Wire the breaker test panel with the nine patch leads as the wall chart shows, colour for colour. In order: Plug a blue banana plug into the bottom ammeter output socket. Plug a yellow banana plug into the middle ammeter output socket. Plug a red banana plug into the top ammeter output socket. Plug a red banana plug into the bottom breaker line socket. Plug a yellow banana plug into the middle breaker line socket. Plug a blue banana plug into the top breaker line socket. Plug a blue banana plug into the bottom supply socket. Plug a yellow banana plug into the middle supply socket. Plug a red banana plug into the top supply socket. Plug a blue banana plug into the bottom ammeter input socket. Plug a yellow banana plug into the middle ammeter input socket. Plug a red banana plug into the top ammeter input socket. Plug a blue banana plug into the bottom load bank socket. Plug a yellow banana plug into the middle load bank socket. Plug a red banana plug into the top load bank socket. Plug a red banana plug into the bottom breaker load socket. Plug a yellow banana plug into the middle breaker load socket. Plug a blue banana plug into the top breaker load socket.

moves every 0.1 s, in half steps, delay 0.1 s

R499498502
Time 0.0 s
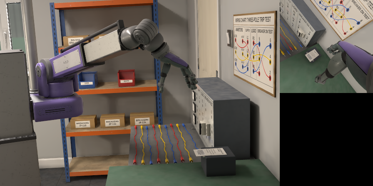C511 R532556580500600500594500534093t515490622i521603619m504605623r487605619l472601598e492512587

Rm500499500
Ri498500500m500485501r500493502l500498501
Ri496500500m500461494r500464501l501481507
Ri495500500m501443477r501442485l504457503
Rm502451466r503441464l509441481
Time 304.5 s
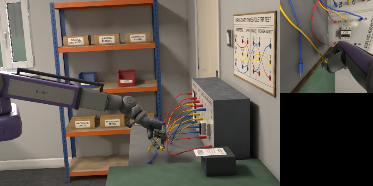C511 R520627637521574436592507538000t515536622i516558621m507533570r492529564l483531557e462579650

R540472498502452501500
R541472496502452501500
R542472494500452500500
R544470495500452500500
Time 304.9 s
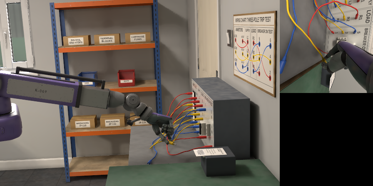C511 R529622637540574447574508567000t515536622i516558621m507533570r492529564l483531557e466574639

R543474497502452501500
R544476495502452501500
R545478494502452501500
R547482495502452501500
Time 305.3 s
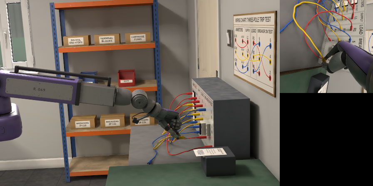C511 R539617637555575462548509587000t515536622i516558621m507533570r492529564l483531557e476570629

R548486496502452501500
R548490496502452501500
R548494496502452501500
R544496495502458501500
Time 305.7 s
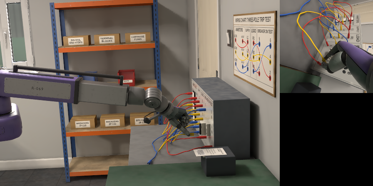C511 R549615637564575483516509598000t515536622i516558621m507533570r492529564l483531557e491569619

R532496495502470501500
R521498497502480501500
R508498498502490501500t504517493i502488496r499500498
R503498499
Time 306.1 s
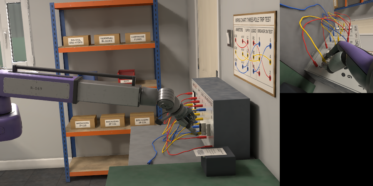C511 R555615637565576494500508600000t515536622i516558621m507533570r492529564l483531557e500569614

hold
hold
hold
R512496500499500502500
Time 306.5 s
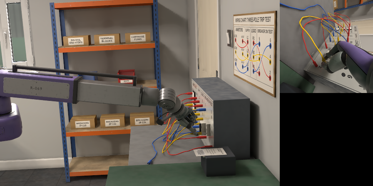C511 R555615637565576494500508600000t516536622i516558621m507533570r492529564l483531556e500569614

R523496501501502503500
R531496501501504503500
R528496502
R521496502
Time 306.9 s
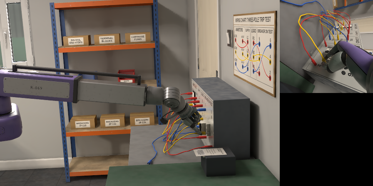C511 R560615637563577493501508600000t516536622i516558621m507533570r492529564l483531556e506568614

R514496500
Rt501517493
hold
hold
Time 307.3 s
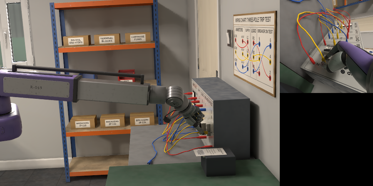C511 R562614638563577493501508600000t518536622i516558622m507533570r492529564l483531556e508568615

R498500499
R492500497
R488500500
R487498498
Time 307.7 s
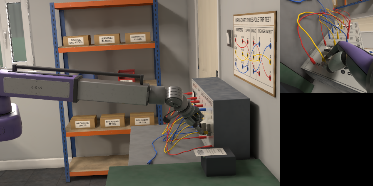C511 R561614637563577493502508600000t517536622i516558622m507533570r492529564l483531556e507568615

R488498500
R494498498
hold
Rt499517493i502487496
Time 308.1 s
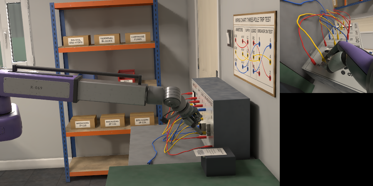C511 R560614637563577493502508600000t517536622i516558622m507533570r492529564l483531556e505568615

hold
R500496500500498500500
R504496498501492496500
R508496498499492494500t503515494
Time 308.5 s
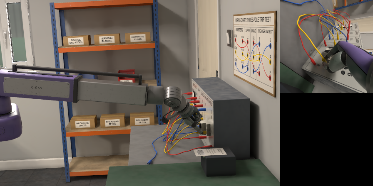C511 R560614637564576494499508600000t514538622i516560622m507533570r492529564l483531556e506568614

R511498498
R510498499
R506498499
hold
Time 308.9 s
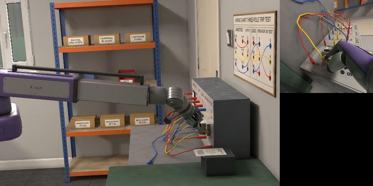C511 R562614637565576495497509600000t516537622i516559622m507533570r492529564l483531556e508568614

hold
R498498499
R493498500
R488500500
R487500498
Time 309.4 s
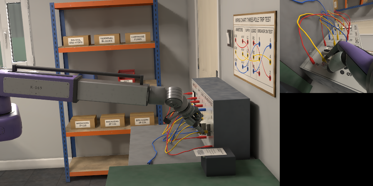C511 R561614637565576495498509600000t515537622i516559622m507533570r492529564l483531556e506568614

hold
R496496499
hold
hold
hold
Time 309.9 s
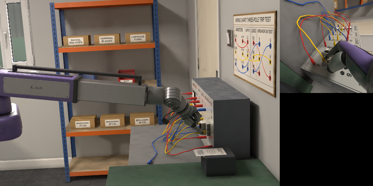C511 R560614637565576495498509600000t515537622i516559622m507533570r492529564l483531556e505568614

R500498500501506498500
R502500501501514496500
R503500502501516496500
R504500501501514496500
R508498498
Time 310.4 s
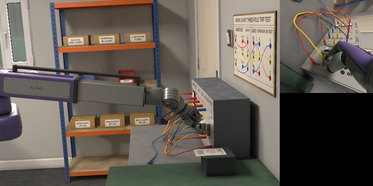C511 R561614638566574490507508599000t515537622i516559622m507533570r492529564l483531556e503569616

R510498499
hold
hold
hold
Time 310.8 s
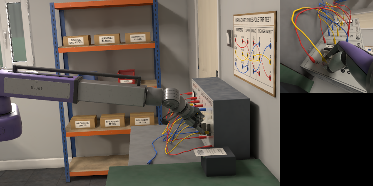C511 R562615637567574488509508599000t515537622i516559622m507533570r492529564l483531556e504569616

R504496498t503523489i504477492m500500501r500501499l501500502
R508496496t504529484i505471487
R512498496t504530484i505471487m500499500l501500501
R514500497i505471487m500500499
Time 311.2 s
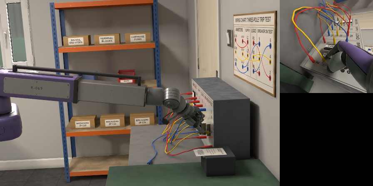C511 R563614637567574488509508599000t515538621i517559622m507533571r492529564l483531557e505569616

R516500498
R514500497
R517500497
R519502496
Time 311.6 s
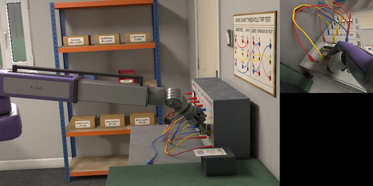C511 R565614637567574488508508599000t516538621i517559622m507533570r492529564l483531557e508569616

R521502497
R519502496
R517502497
hold
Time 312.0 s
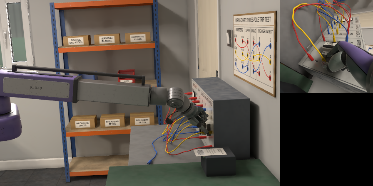C511 R567614637566574489508508599000t517538621i517559622m507533570r492529564l483531557e509569616

hold
R514504497498502499500
hold
hold
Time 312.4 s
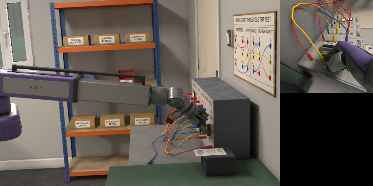C511 R567614637566574488509509599000t519538621i517558622m507533570r492529564l483531557e509569616

R512506496
R509506497
R501504498
R497504498
R494502498
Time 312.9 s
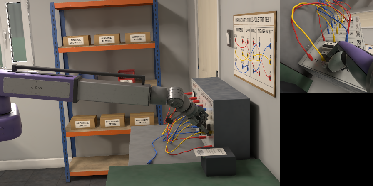C511 R566614637567573488509509599000t517538621i516559622m507533570r492529564l483531557e508569616

R494502498
hold
hold
hold
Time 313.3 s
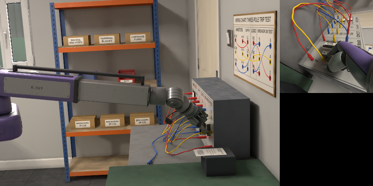C511 R566614637567573487509509599000t516538621i516559622m507533570r492529564l483531557e508569616

R498500499
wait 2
Rt503522490i504477491r500500499
Rt501508497i501492498
Rt500499500i500501500r499500500l499500500
Rr499500500l499500500
Rr500500499l501500500
Rt500500499i500501500r501500500l501500500
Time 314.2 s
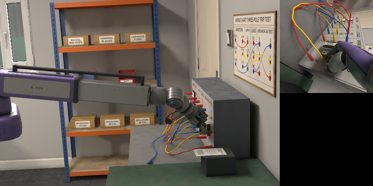C511 R566614637567573487509509599000t516536622i516561622m507533570r492529564l482531556e508569616

Rt500498499i499502500
Rt500493500i499506501m500500504r500500503l500500502
Rt500490501i499508501m500501506r499501506l500500508
Rt499494501i499505501m500502511l500501510
Ri500501500m500501505l500500505
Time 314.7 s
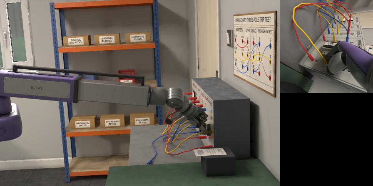C511 R566614637567573487509509599007t516528622i515568623m507533575r492530569l482531561e508569616

Rm500500507r500501503l500500502
R496496499m500501506r500501503l500501502
R488484500
R477470499501504498500r499501503l500501502
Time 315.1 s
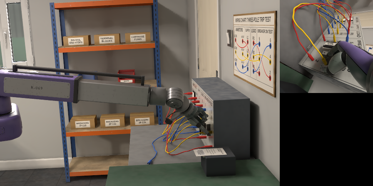C511 R566614637567573487509509599009t515527622i515567623m507534584r492531574l482532566e507568616

R457466500501516498500m499501502l500501502
R441470502500530500500t500502500r500500503l500500504
R431480503502542501500t500501500i500499500m500501501
R428488503501550498500t501509498i501492499m500500499r500499500l501500502
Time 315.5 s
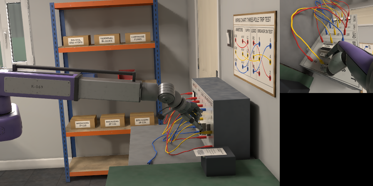C511 R557608637564573478524508597008t515528622i515568623m506536587r491531577l482532569e493563622

R430498504501554498500t500501500i500501500m500501500r500500501l501500501
R435504505501554498500t500501500i500499500
R439514505500554500500i500501500
R442524505500554500500t500499500r500500499
